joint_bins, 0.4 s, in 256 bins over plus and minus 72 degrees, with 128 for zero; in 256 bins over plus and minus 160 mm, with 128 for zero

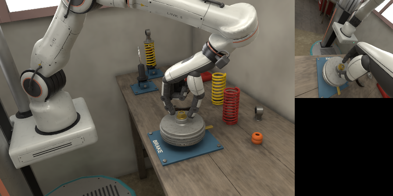R joints 39 35 76 -48 139 134, 435 -309 119, -3 3 -100, -68 73 5, 19, tips 21 38 177, 22 96 178, 9 61 100, -14 57 90, -31 56 80. Torso joints 427. Base. Camera 138 -856 497, 29 84 -46, 92 -38 -11

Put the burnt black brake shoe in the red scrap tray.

128 127 127 126 131 126 58 128 120 128 128 136 128 128 129 131 128 128 130 128 128 130 128 128 128 128
